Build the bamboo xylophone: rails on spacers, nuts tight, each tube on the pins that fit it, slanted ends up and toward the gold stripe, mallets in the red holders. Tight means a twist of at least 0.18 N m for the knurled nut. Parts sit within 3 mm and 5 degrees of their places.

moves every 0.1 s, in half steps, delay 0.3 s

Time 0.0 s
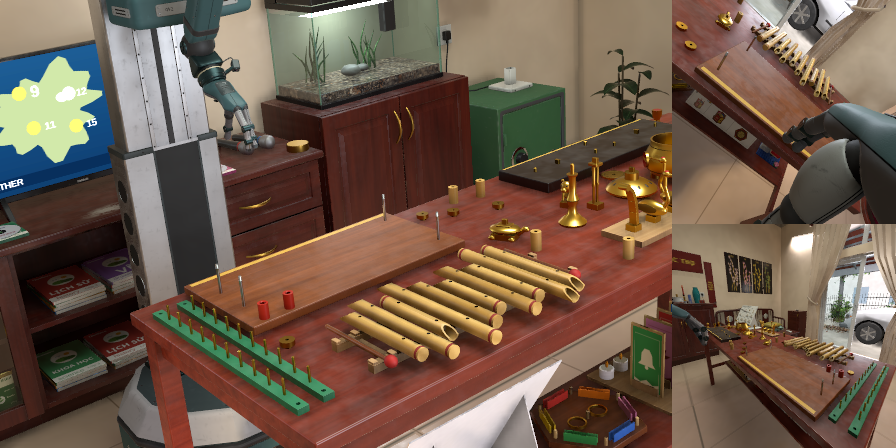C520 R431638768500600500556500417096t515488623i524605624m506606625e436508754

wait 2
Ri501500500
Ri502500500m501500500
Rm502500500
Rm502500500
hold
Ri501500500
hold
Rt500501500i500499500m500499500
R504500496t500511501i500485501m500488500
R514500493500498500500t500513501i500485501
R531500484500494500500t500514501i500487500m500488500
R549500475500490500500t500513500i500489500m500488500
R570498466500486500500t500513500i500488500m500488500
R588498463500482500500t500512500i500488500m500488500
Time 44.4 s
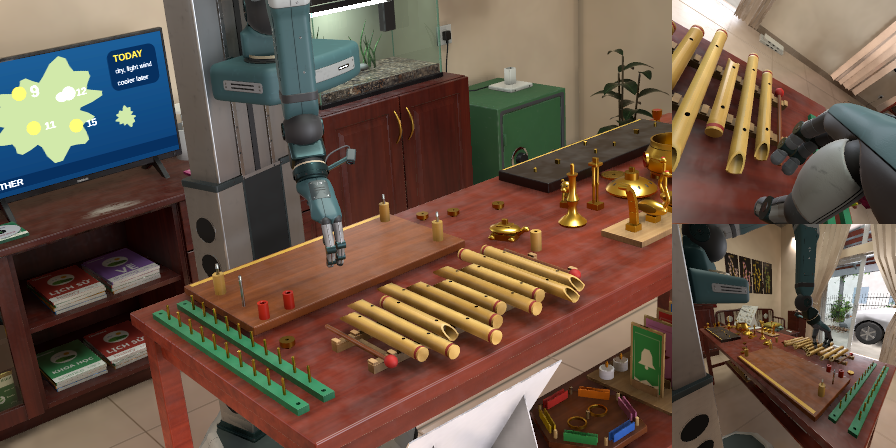C520 R490661644499600501524501403034t515522625i524571625m507571625e479521682

R619500527500472500500
R616500533500472498500
R614498540500474498500
R614498546500474498500
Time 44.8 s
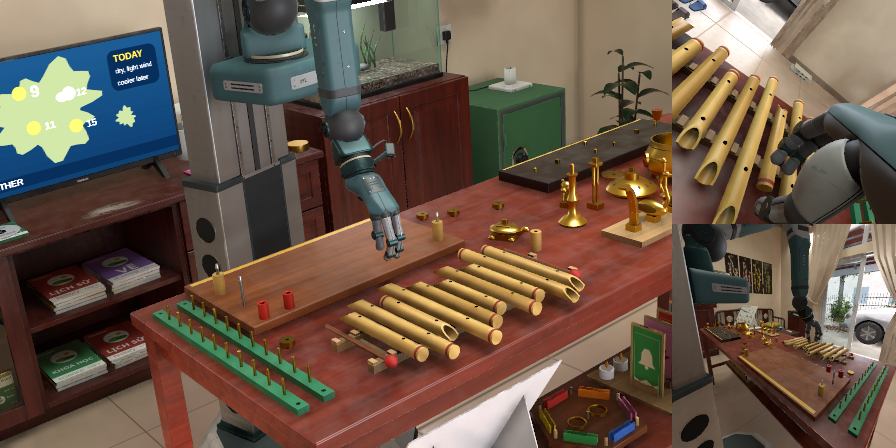C520 R514661647499600501543501410034t515522625i524571625m507571625e493522686

R611500552500474498500
R609500556500474500500
R605500562500474500500
R600500568500474500500
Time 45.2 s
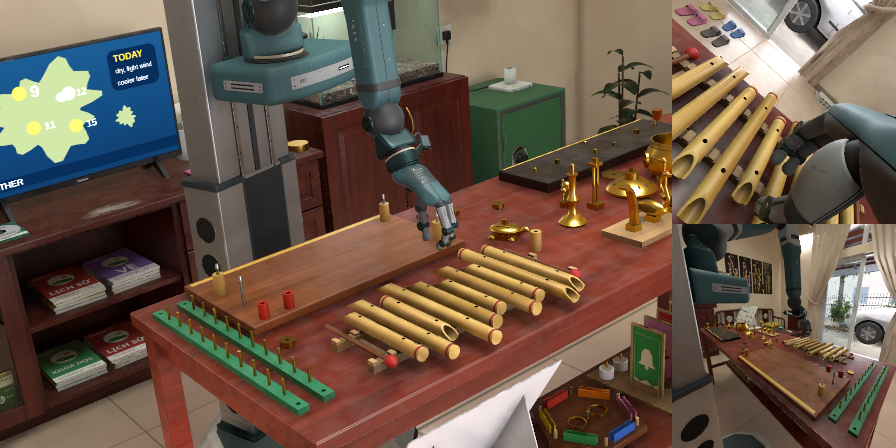C520 R537661655500600500560500420034t515522625i524571625m507571625e505523694

R596500572500474498500
R596500577500474498500
R592500581500474498500
R585500585500476500500
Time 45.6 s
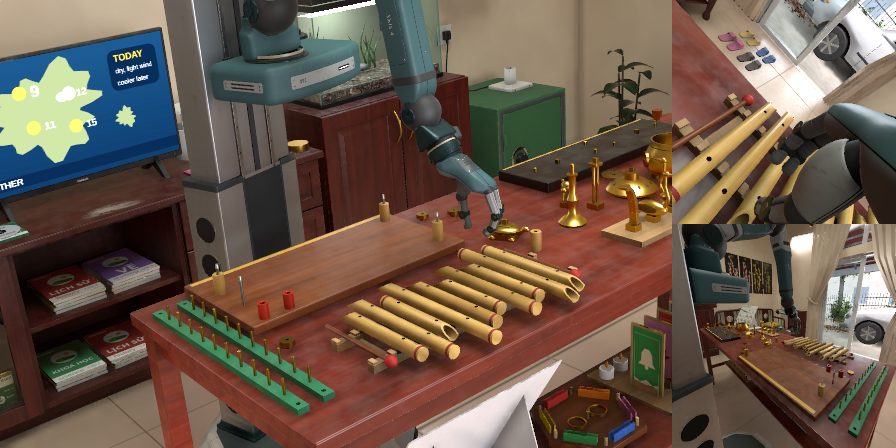C520 R557661667499600500574501432034t515522625i524571625m507571625e516524703

R581506587500476500500
R573518584500478500500
R553540563500484498500
R530558538500492498500
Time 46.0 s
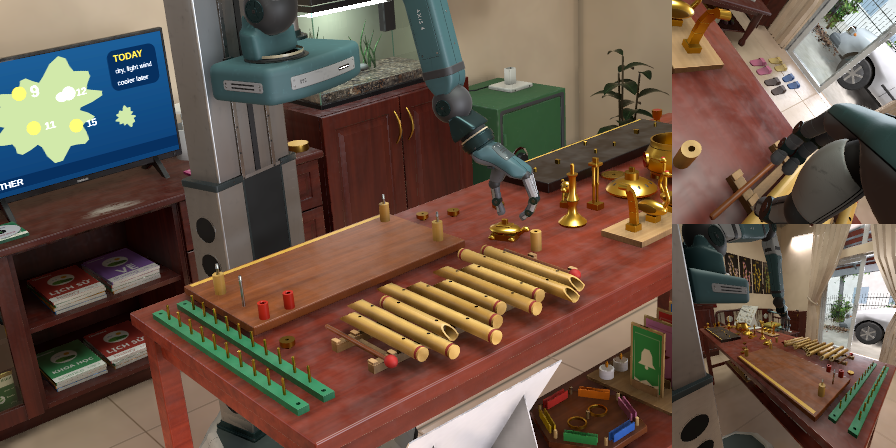C520 R575661684499600500585501447034t515522625i524571625m507571625e525526713

R511554517
R502536506
R500516502500500500500
hold
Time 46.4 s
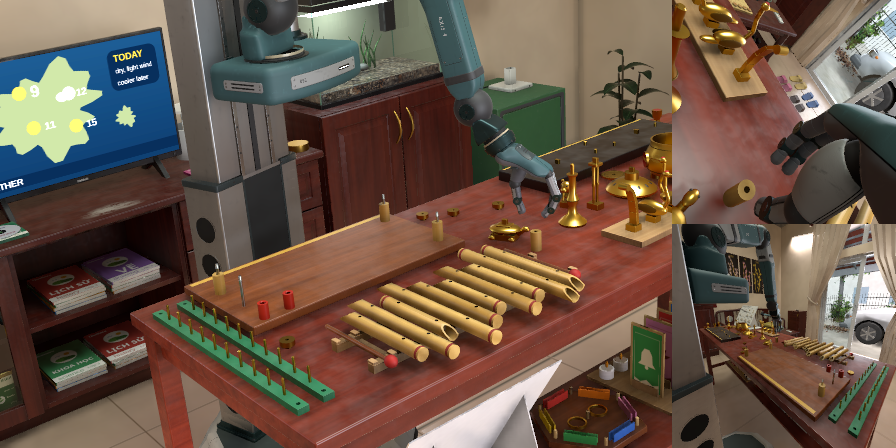C520 R584668694500600500589500455034t515522625i524571625m507571625e530533717

hold
hold
R498510500
R498522500
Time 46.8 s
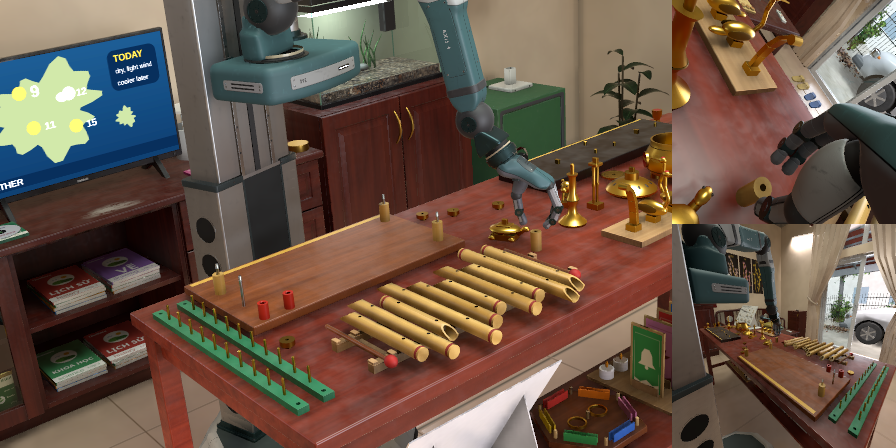C520 R584673695500600500590500455034t515522625i524571625m507571625e532537717

R498536500
R500542500
R498538502
R500528502
R500514500
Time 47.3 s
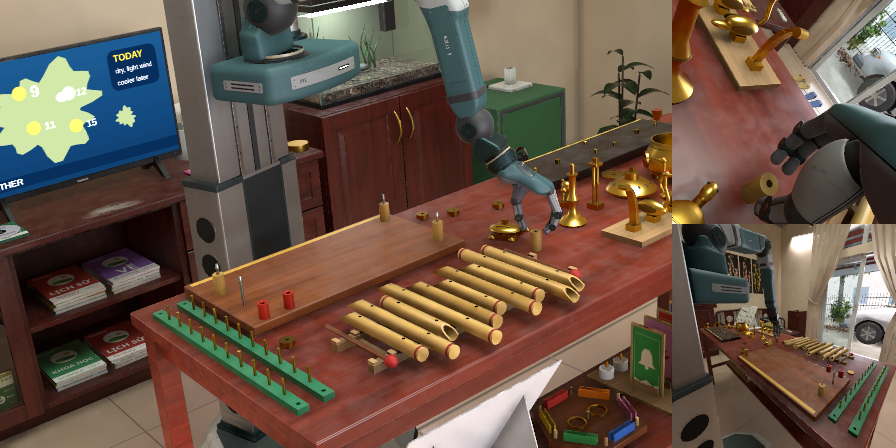C520 R584678695500600500590500455034t515522625i524571625m507571625e533543716

hold
hold
Rt500506500i500496500m500495500
R500500500
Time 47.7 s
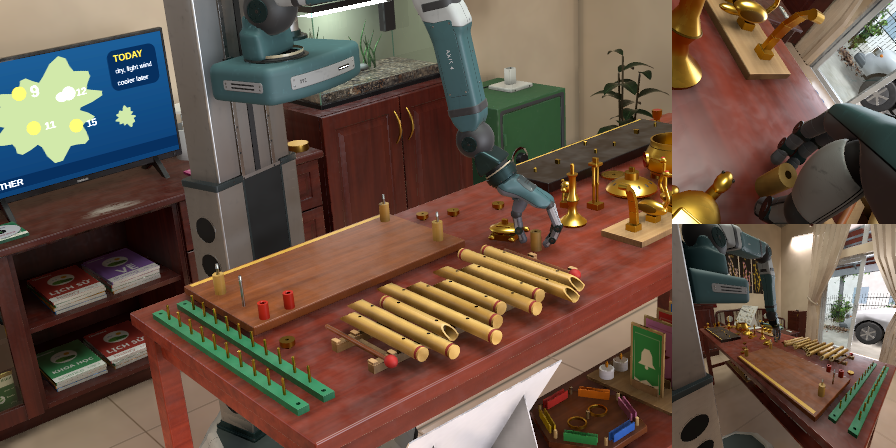C520 R584683695500600500590500455034t515522625i524571625m507571625e534546716

Rt500506500m500495500
Rt500505500i500496500m500495500
Rt500505500m500495500
Rt500504500i500496500m500495500
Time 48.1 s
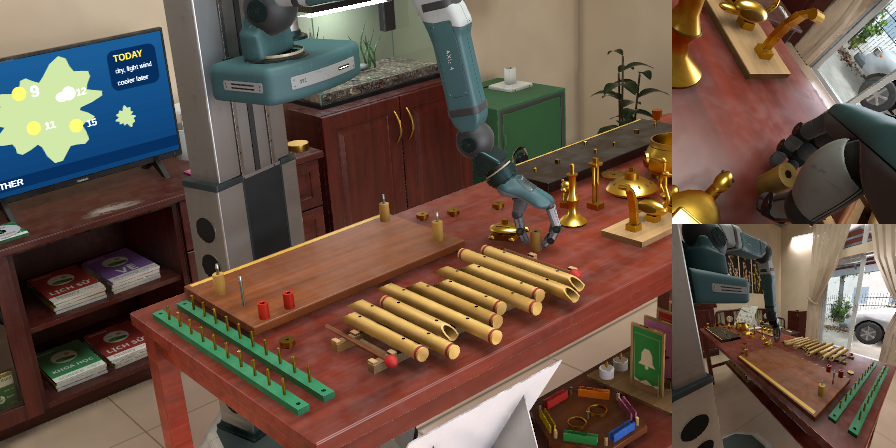C520 R584683695500600500590500455024t515528625i524567625m507566625e534546715

Rt500505500i500496500m500495500
Rt500500499m500499500
Rt500503499i499500500m500499499
Rt501509497i499498499m500497498
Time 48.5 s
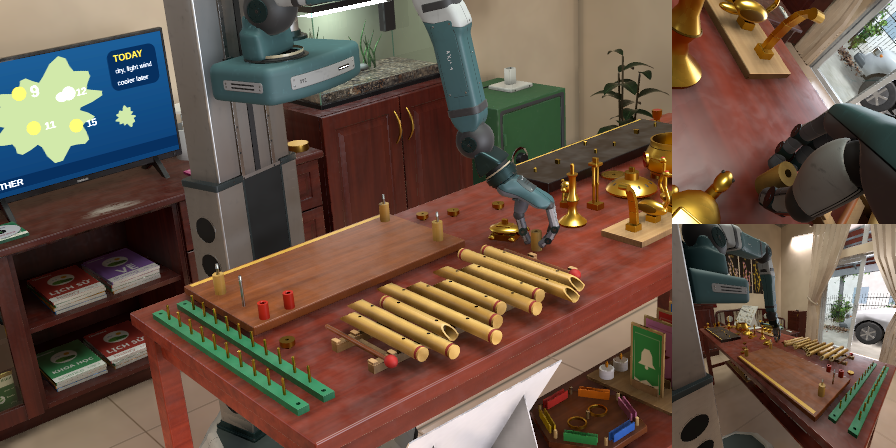C520 R584683695500600500590500455016t515531625i524563625m507561626e534546716

Rt501514496i499496498m499494497
Rt501514496i499494498
Rt501512497
Rm500494498
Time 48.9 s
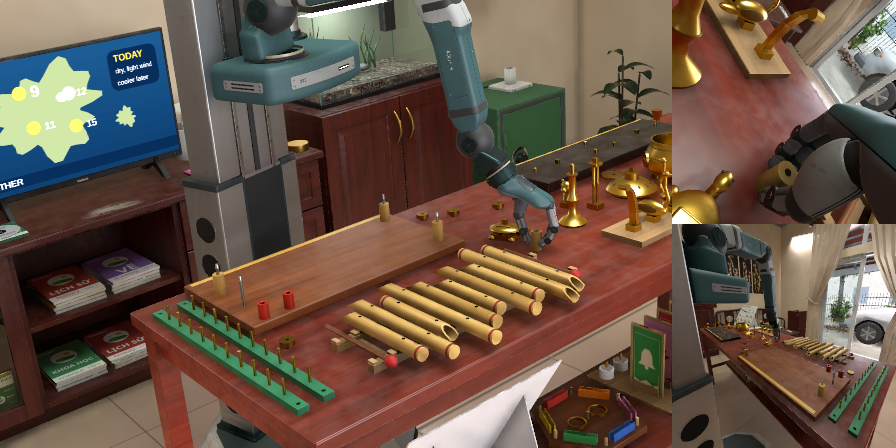C520 R584683695500600500590500455014t516533624i524563625m506561625e534546716

Rt500509497i499495499m500495498
Rt500507498i499496499m500496499
hold
R500498500
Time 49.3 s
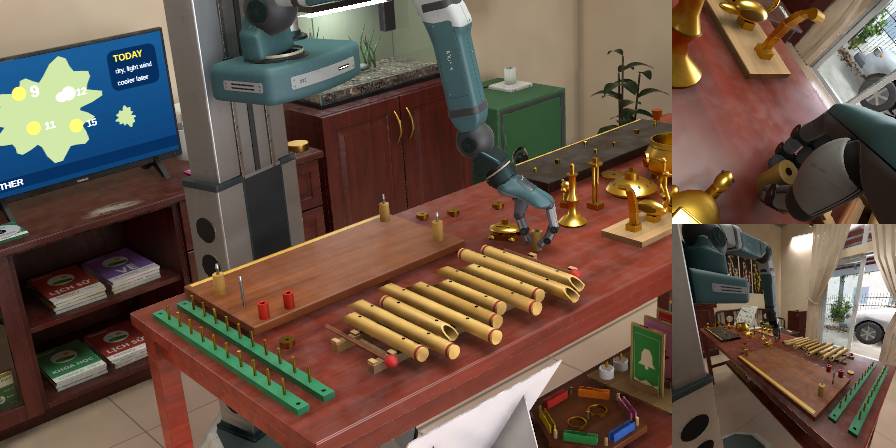C520 R584683695500600500590500455013t516534624i524563625m506560625e534546715

R500490500
R500478500
R500456500
R498434498
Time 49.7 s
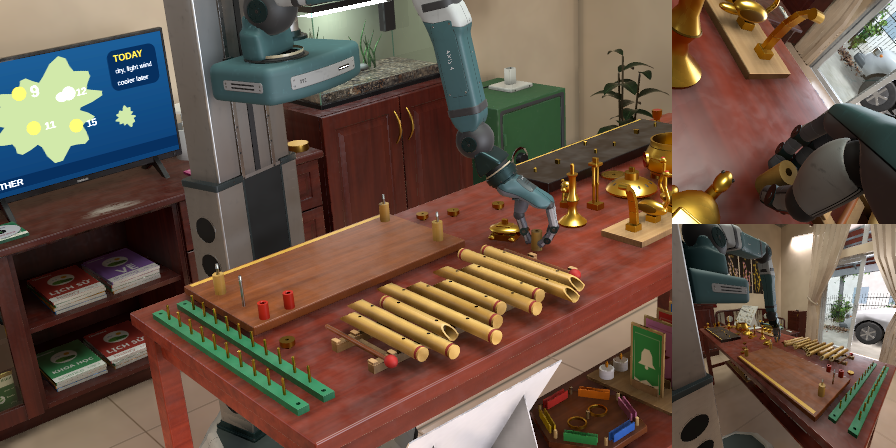C520 R584683695500600500590500455014t515533624i523564625m506561625e534546716

R491414487500504500500
R479408473500508500500
R463424450500512500500
R444450431500518500500t499510497i500495499m500495498
